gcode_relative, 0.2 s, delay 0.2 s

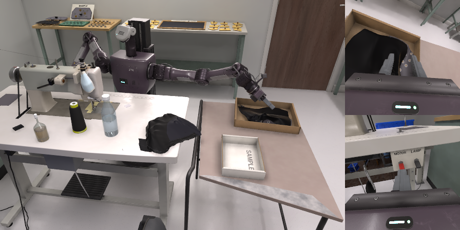R 363 -505 688, 99 1 -14, 1 -100 0, 0. L 295 949 806, 6 79 -61, 94 16 31, 40. Base. Camera 1618 838 1528, -80 -27 -54, -32 95 0

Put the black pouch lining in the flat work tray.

T1 G91 G1 X0.0 Y0.0 Z0.0 A0.0 B0.0 C0.0 S0.2
T2 G91 G1 X-10.7 Y-9.7 Z25.5 A-1.0 B6.6 C0.2 S39.7
